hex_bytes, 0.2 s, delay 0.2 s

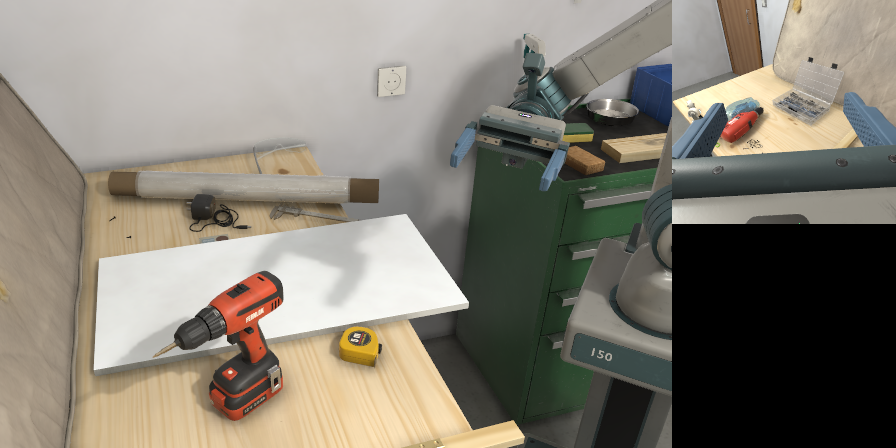R 216 402 796, -46 12 -88, -89 -5 46, 110. Camera 830, 0 52 85, 100 0 0

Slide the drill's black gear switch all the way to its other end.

6F37EE820800800800000
